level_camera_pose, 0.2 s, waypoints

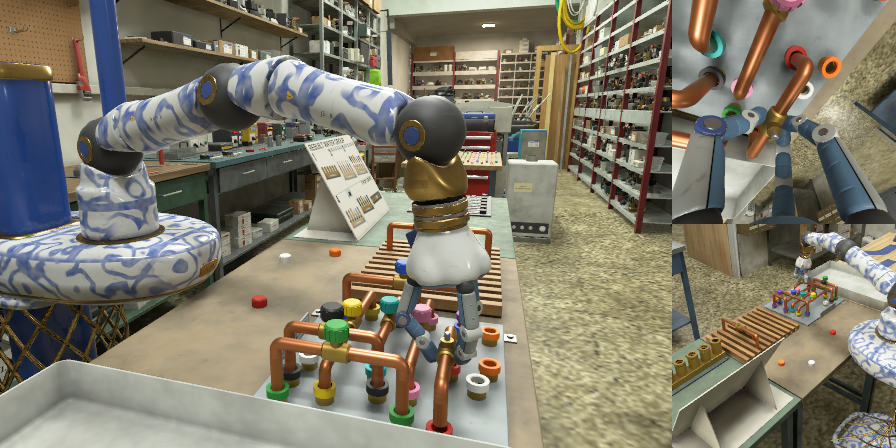R 139 275 491, 16 99 -6, 94 -17 -29, 11, tips 0 -30 146, 4 2 146, -6 2 145. Base. Camera 338, 0 24 97, 100 1 0
R535569373516599494594483471011t500500500i500500500m500500500 B500500500

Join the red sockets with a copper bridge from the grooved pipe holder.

R535570373516599494594483471020t500521491i475486479m524487481
